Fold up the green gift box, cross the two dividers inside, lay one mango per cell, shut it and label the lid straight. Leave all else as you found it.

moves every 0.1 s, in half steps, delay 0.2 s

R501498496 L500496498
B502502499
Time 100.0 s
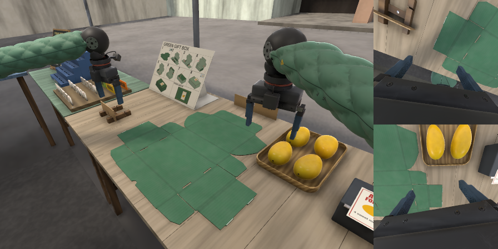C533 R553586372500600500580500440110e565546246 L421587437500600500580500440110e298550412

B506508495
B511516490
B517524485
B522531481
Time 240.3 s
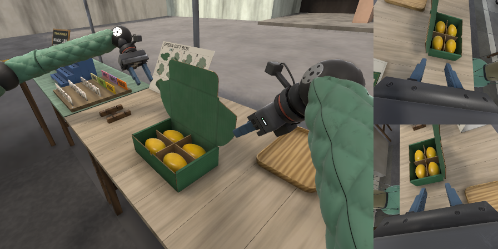C533 R529576363454571553575500566046e514565218 L457576450544571445422500438046e312562452

R502532551e501516564 L551528492
R486534540e500518549 L538532483
R477532530 L527530477
R483518515 L512518482
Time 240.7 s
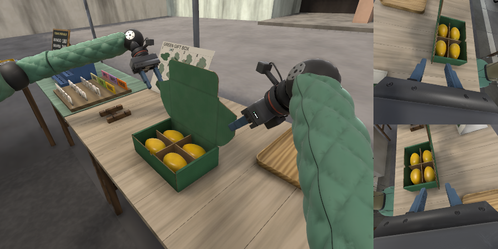C533 R530582375453571553575500566046e514567228 L468582448542571443420499440046e323563451

hold
hold
R498496498500500500495 L498498498500500498495
hold
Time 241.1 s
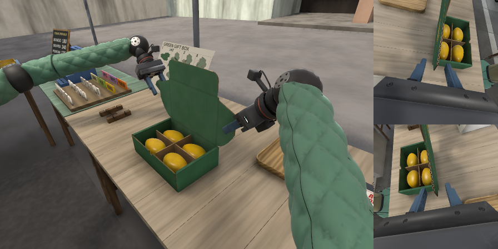C533 R528585378454571553575500566046e515568229 L471585446543571444420500440046e324564451

R498498500500500500495 L500498500500500500495
hold
R498496498500500500495 L498496498500500500495
hold
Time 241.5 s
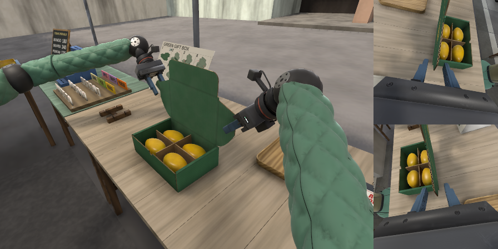C533 R528586378454571553575500566041e515568229 L471586446543571444420500440037e324565451

R498496498500500500495 L498496498500500500495
R498496500502500500495
L498496498500500500495
R498498498500500500495
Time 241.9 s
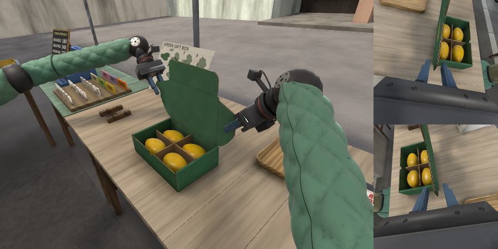C533 R528585378453571553575500566031e515568229 L471585446543571444420500440027e324565451

L498496498500500500495
R498496498500500500495
L498496500500500500495
R498496500500500500495
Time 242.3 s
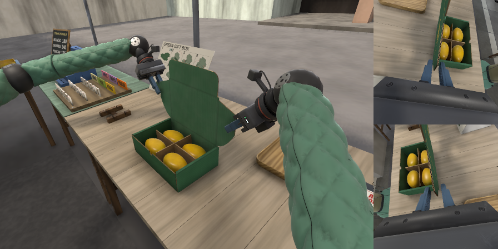C533 R528586378453571553575500566026e515568229 L471585445543571444420500440017e324565451

L498498498500500500496
R498496500500500500495 L498498498
L498496498500500500497
R498496498500500500497
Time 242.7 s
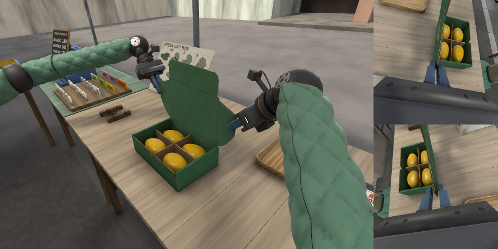C533 R528585378453571553575500566011e515568229 L471586446543571443420500440006e324565451

hold
R498498498500500500497
hold
hold
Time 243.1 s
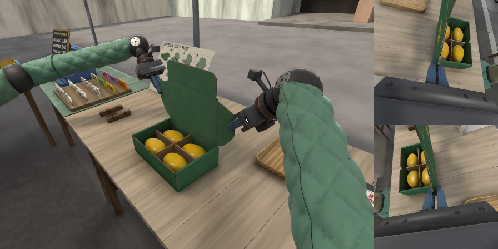C533 R528585378453571553575500566007e515568229 L471586446543571443420500440002e324565451

hold
R500498498500500498497
hold
hold
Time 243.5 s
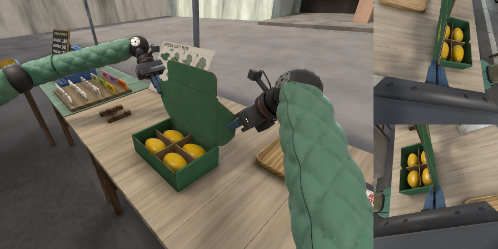C533 R527585378453571553575500567002e515568230 L471586446543571444420500440002e324565451

R500498498500502500504
hold
L496496499
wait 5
R493498494502516498500 L491494494500484498500
R486498489502530498500 L486494489500470498500e464496505
